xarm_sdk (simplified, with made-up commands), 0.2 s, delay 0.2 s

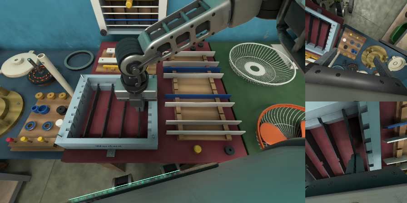R 343 -27 41, 0 -1 -100, -23 -97 1, 3. L 340 350 276, 0 0 -100, 0 100 0, 110. Base. Head -13 57. Camera 108 -16 440, 52 -12 -84, -23 -97 0
right.set_servo_cartesian([343.2, -26.8, 41.5, 179.7, -0.1, -13.5])
right.set_gripper_position(25)
left.set_servo_cartesian([339.9, 350.4, 276.4, -180.0, 0.0, 180.0])
left.set_gripper_position(850)
base.move(0.0, 0.0, 0.0)
head.move(-13.2, 57.4)

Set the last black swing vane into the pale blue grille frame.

right.set_servo_cartesian([344.0, -26.8, 29.2, 179.8, -0.1, -13.5])
right.set_gripper_position(0)
